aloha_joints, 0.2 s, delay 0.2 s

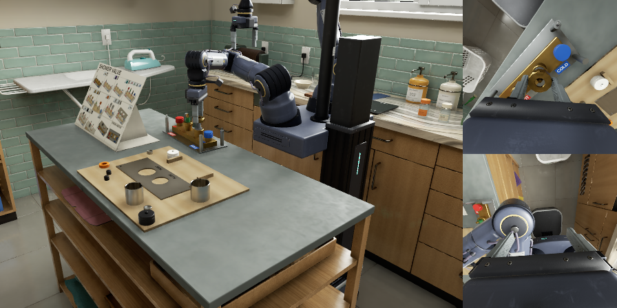R joints -50 31 0 74 -13 90 51, 371 70 347, 0 0 -100, 0 -100 0, 110. L joints -13 89 -124 126 77 99 100, 257 410 104, 0 -1 -100, -58 81 0, 48. Torso joints 562. Base. Camera -947 1272 563, 70 -60 -38, -65 -76 1
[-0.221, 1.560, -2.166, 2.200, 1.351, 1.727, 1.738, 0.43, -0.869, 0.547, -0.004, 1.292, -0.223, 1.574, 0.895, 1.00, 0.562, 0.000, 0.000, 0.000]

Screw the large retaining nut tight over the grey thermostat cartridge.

[-0.220, 1.559, -2.159, 2.203, 1.356, 1.720, 1.744, 0.33, -0.869, 0.547, -0.004, 1.293, -0.223, 1.573, 0.895, 1.00, 0.562, 0.000, 0.000, 0.000]
